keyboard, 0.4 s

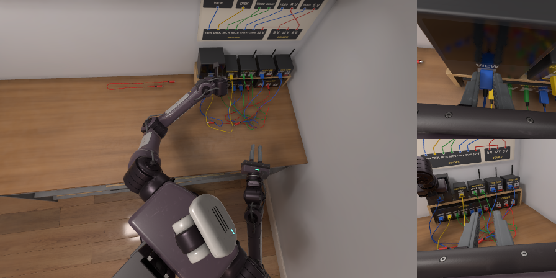R 324 890 274, 15 9 98, 99 0 -15, 20. L 142 990 685, -9 70 70, 99 0 12, 19. Base. Camera 1149, 12 94 32, 99 -12 0

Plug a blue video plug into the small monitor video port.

L> z15
